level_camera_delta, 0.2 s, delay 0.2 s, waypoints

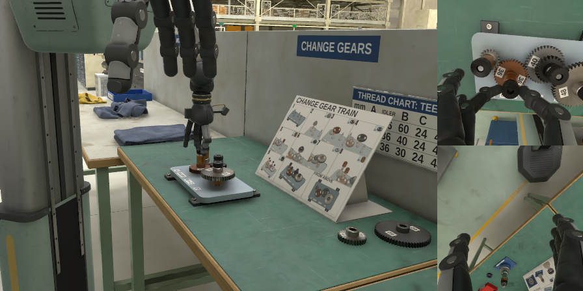R -53 28 403, 0 100 0, 31 0 95, 126, tips 0 -75 145, 23 74 147, 0 74 147, -23 74 147. L -50 343 1294, -1 100 0, 41 0 -91, 23, tips 0 22 145, 23 -78 145, 0 -19 146, -23 -79 145. Base. Camera 450, 0 25 97, 100 -2 0

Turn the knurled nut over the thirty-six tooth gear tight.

R500500500500500500500 L501499500500467500501t500500500i500500500m500499500r500500500 B500500500
